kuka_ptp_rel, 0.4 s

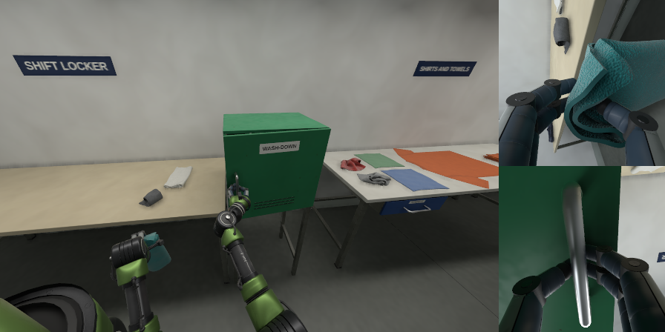R joints -48 44 63 -79 -61 -21, 731 294 1020, 87 49 -2, -49 87 0, 0, tips 0 -6 143, 12 6 146, -12 5 146. L joints 48 4 126 -1 -100 2, 436 623 871, 60 71 -35, -22 -27 -94, 5, tips 0 10 142, 12 -13 145, -12 -12 145. Torso joints 458. Base. Head 18 28. Camera 120 31 1492, 84 27 -47, 31 -95 0

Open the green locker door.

R: PTP_REL {A1 0.28, A2 -2.08, A3 3.84, A4 1.58, A5 0.83, A6 -2.37}
R: GRIP(0.1)
R: SET_thumb({thumb_x 0.0, thumb_y 22.1, thumb_z -14.0})
R: SET_index({index_x 0.0, index_y -17.7, index_z -9.4})
R: SET_middle({middle_x 0.0, middle_y -18.7, middle_z -10.1})
L: GRIP(0.0)
